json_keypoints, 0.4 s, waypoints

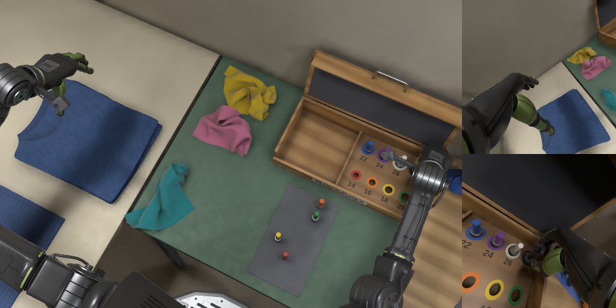R 724 -338 922, 2 -1 -100, 100 -8 2, 16, tips 15 31 124, 24 63 125, 6 63 125, -10 40 65, -22 39 60. L 421 450 1225, 0 0 -100, -100 -1 0, 96, tips 15 12 123, 21 -106 124, 4 -106 125, -13 -107 122, -28 -104 102. Base. Camera 84 -174 2371, 29 19 -94, 45 -89 -4
{"right": {"points": [721.5, -336.1, 1042.1, 705.9, -336.3, 921.7, 742.1, -339.3, 922.5], "thumb": [15.0, 31.3, 123.8], "index": [24.1, 62.8, 124.9], "middle": [6.3, 62.5, 125.3], "ring": [-9.9, 40.2, 65.2], "little": [-21.7, 39.0, 59.7]}, "left": {"points": [421.0, 450.2, 1345.5, 362.8, 449.3, 1225.5, 478.8, 450.4, 1225.4], "thumb": [15.0, 12.0, 123.1], "index": [21.1, -105.6, 124.2], "middle": [4.0, -106.2, 125.3], "ring": [-12.6, -106.9, 121.5], "little": [-28.2, -104.4, 102.2]}, "base": [0.0, 0.0, 0.000]}

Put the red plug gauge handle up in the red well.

{"right": {"points": [715.0, -329.9, 1075.4, 699.1, -330.5, 955.1, 735.7, -332.9, 955.8], "thumb": [15.0, 31.6, 123.9], "index": [24.1, 62.2, 124.9], "middle": [6.3, 62.6, 125.2], "ring": [-9.9, 40.2, 65.3], "little": [-21.4, 39.0, 59.7]}, "left": {"points": [420.8, 450.1, 1345.6, 362.7, 449.2, 1225.7, 478.6, 450.2, 1225.5]}}
